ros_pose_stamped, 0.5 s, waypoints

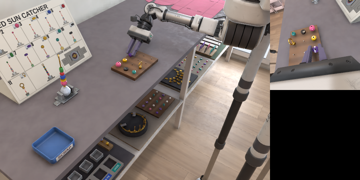R 614 -314 43, 33 67 -67, 89 -45 -1, 21. Camera 448 711 696, 10 -75 -65, -99 -16 3
pose: {position: {x: 0.6145, y: -0.3138, z: 0.0432}, orientation: {x: -0.778, y: -0.478, z: -0.346, w: 0.216}}
gripper: {position: 0.0206}

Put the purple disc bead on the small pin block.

pose: {position: {x: 0.6144, y: -0.3137, z: 0.0332}, orientation: {x: -0.778, y: -0.478, z: -0.346, w: 0.216}}
gripper: {position: 0.0004}
